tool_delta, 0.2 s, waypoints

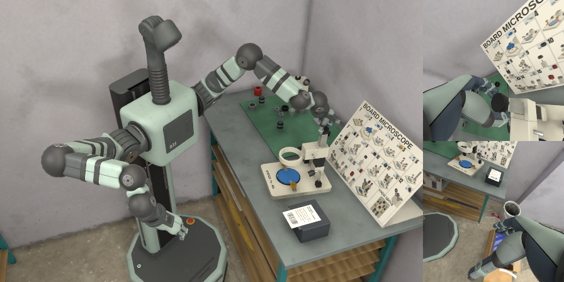R -169 955 753, -32 88 36, 93 35 -3, 81, tips 13 -10 103, 18 89 104, 3 90 105, -11 90 102. L 395 955 1201, -2 100 1, -60 -1 -80, 41, tips 13 -12 105, 20 -66 106, 6 -66 105, -8 -34 55. Base. Camera 1209, -2 64 77, 100 4 0

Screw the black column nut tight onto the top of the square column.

R500500500500500500500t500500500i500500500m500500500r500500500 L501499500499500456501t500501500i500500500m500499500r500500500 B500500500
